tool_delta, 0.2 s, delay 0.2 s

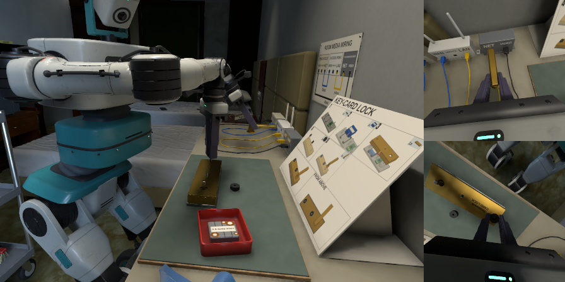R 8 270 738, 0 100 0, -32 0 95, 26. L 185 240 1005, 57 82 -5, -9 0 -100, 21. Base. Camera 344, 1 30 95, 100 -4 0

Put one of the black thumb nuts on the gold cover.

R501501512500501499490 L500500500500500500490 B500500500
